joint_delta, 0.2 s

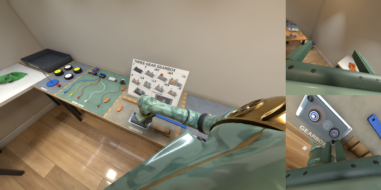R joints 15 31 -37 117 82 -131 -87, 332 -196 60, 0 1 -100, 0 -100 -1, 12. L joints 67 24 43 139 109 121 -59, 221 634 610, 32 95 -7, 91 -28 29, 110. Torso joints 427. Base. Head -31 48. Camera 105 -41 640, 57 -34 -75, -52 -85 0

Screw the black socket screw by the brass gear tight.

R508514488502505515291500 L501500499500499501499500 B500500500 E501500
